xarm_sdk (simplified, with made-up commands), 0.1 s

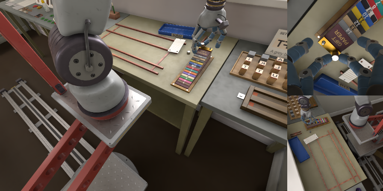R 737 -169 855, 1 1 -100, -76 65 0, 83, tips 19 -49 147, 18 50 147, -18 14 145, -18 -13 145. Base. Camera 174 -321 1225, 43 44 -78, 60 -79 -11
arm.set_servo_cartesian([736.7, -168.5, 855.5, -179.9, 0.5, -130.6])
arm.set_gripper_position(557)
arm.move_thumb(18.6, -49.0, 146.6)
arm.move_index(18.4, 49.6, 146.7)
arm.move_middle(-18.4, 13.5, 145.0)
arm.move_ring(-18.4, -13.4, 144.7)
base.move(0.0, 0.0, 0.0)

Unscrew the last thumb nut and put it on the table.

arm.set_servo_cartesian([738.0, -170.5, 855.6, -179.8, 0.0, -121.8])
arm.set_gripper_position(559)
arm.move_thumb(18.7, -49.0, 146.6)
arm.move_index(18.4, 49.5, 146.7)
arm.move_middle(-18.4, 6.3, 142.2)
arm.move_ring(-18.4, -5.8, 141.8)
base.move(0.0, 0.1, 0.0)
